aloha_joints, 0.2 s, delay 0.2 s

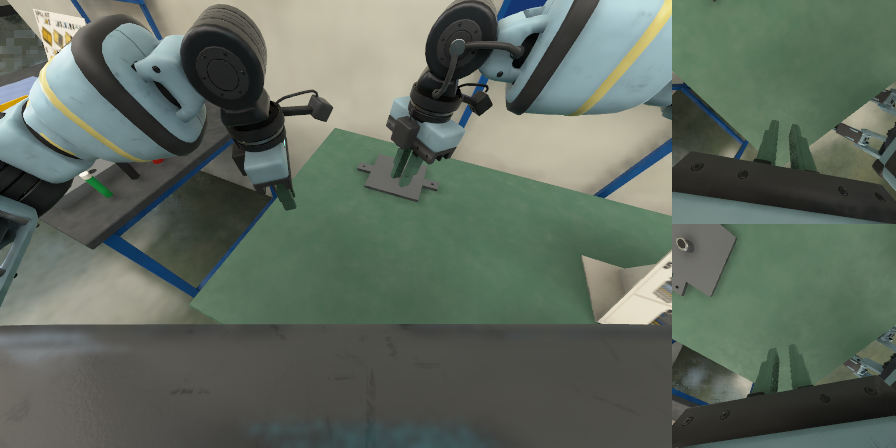R joints 126 34 -97 101 -73 85 128, 475 -124 274, -2 10 -100, -88 -47 -3, 16. L joints 107 30 -72 113 93 -100 4, 418 84 274, 2 -11 -99, -98 -19 0, 16. Torso joints 460. Base. Head 0 54. Camera 153 1 567, 58 0 -81, 0 -100 0
[1.862, 0.520, -1.249, 1.968, 1.631, -1.754, 0.068, 0.15, 2.202, 0.594, -1.700, 1.760, -1.274, 1.478, 2.230, 0.14, 0.460, 0.000, 0.000, 0.000, -0.001, 0.951]

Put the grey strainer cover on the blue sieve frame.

[1.864, 0.515, -1.250, 1.967, 1.631, -1.755, 0.072, 0.15, 2.202, 0.600, -1.699, 1.765, -1.275, 1.476, 2.229, 0.14, 0.460, 0.026, 0.040, 0.082, -0.003, 0.950]
